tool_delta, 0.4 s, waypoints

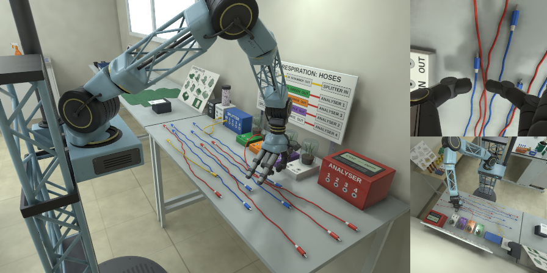R 292 599 907, 3 99 -12, -80 -5 -60, 22, tips 0 -24 158, 30 125 157, 0 21 161, -30 125 157. Base. Camera 659, 0 43 90, 100 0 0

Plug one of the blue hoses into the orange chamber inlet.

R495500516499499500501t500500500i500501500m500500500r500499501 B500500500
